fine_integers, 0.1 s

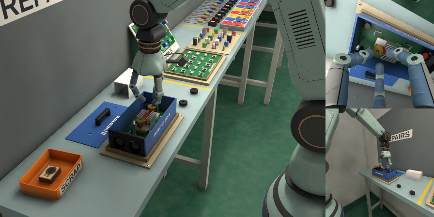R 407 -64 101, 0 0 -100, 13 99 0, 28, tips 0 -22 146, 19 11 147, -19 11 147. Base. Camera 48 700 613, 33 -77 -54, -92 -39 0
40692,-6381,10149,-1971,-31340,-31,2801,0,-2200,14650,1916,1120,14682,-1893,1085,14670,0,0,0

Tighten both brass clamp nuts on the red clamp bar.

40661,-6919,8949,357,-31398,-29,2794,0,-2255,14641,1928,1188,14637,-1877,1086,14674,4,4,1
